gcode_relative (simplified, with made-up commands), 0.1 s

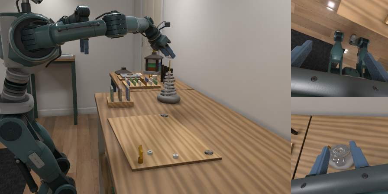R 683 -132 250, 70 10 -71, 14 -99 1, 42. L 309 170 250, 0 0 -100, 0 -100 0, 110. Base. Camera 19 -1359 387, 39 89 -25, 92 -39 2

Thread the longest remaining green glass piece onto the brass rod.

T1 G91 G1 X4.7 Y8.3 Z-2.1 A0.0 B0.2 C0.5 S29.8
